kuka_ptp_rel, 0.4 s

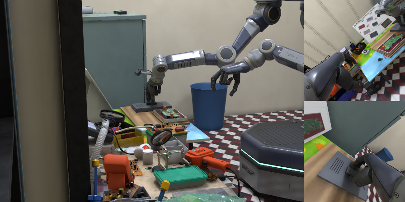R joints -11 53 40 35 -71 -76 85, 616 -343 369, 0 -3 -100, 3 -100 3, 21, tips 15 29 125, 24 65 125, 7 65 125, -10 40 66, -22 39 59. L joints 79 42 -111 129 4 -64 44, 430 132 508, 30 -7 -95, -93 20 -31, 57, tips 15 -10 124, 23 -83 125, 6 -83 125, -10 -41 66, -21 -39 59. Torso joints 169. Base. Camera 1130 1888 903, -22 -95 -23, -97 23 -2

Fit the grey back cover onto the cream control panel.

R: PTP_REL {A1 -0.47, A2 0.03, A3 0.05, A4 1.33, A5 0.23, A6 -0.71, A7 -0.93}
R: GRIP(3.7)
R: SET_thumb({thumb_x 2.0, thumb_y 15.7, thumb_z -6.0})
R: SET_index({index_x -1.8, index_y -8.2, index_z -3.4})
R: SET_middle({middle_x -0.8, middle_y -8.1, middle_z -3.7})
R: SET_ring({ring_x 0.1, ring_y -0.1, ring_z -5.4})
R: SET_little({little_x 0.5, little_y 1.0, little_z -3.6})
L: PTP_REL {A1 0.05, A2 0.01, A3 -0.04, A4 0.04, A5 -0.02, A6 0.02, A7 0.01}
L: GRIP(57.5)
